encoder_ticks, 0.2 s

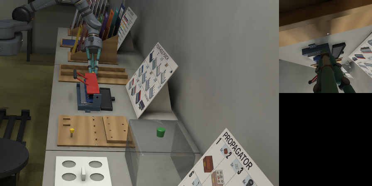R joints -48 60 49 97 -83 56 -92, 557 -175 61, 0 -71 -71, 87 35 -35, 19. Torso joints 711. Base. Camera 386 -2219 742, 20 91 -35, 98 -17 12
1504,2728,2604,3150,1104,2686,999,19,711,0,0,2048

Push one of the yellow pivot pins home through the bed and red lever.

1509,2728,2605,3148,1103,2683,996,11,711,0,0,2048
